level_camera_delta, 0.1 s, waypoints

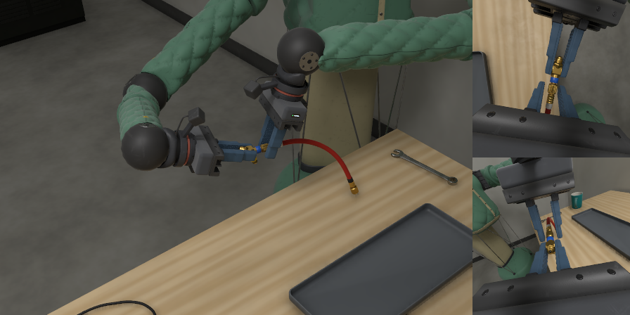R -12 675 916, 90 32 30, 32 -1 -95, 15. L 28 675 928, -31 94 -10, -32 -1 95, 27. Camera 1663, -3 60 80, 100 5 0

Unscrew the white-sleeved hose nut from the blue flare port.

R500499500500500500485 L499499501439501478500
